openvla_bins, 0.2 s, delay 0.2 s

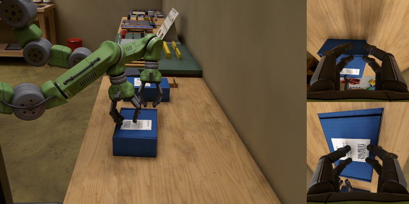R -94 61 1043, 19 89 41, -98 17 9, 38, tips 18 -24 147, 18 29 148, -18 28 147, -18 -24 147. L -16 6 1200, -4 99 11, 100 4 1, 22, tips 19 19 147, 18 -19 147, -18 -18 148, -18 20 148. Base. Camera 603, 4 -91 -42

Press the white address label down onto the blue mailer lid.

122 116 100 128 132 119 132 128 123 128 128 131 128 128 132 128 128 123 128 117 104 132 132 135 114 119 128 136 128 128 120 128 128 120 128 128 135 128 128 128 128
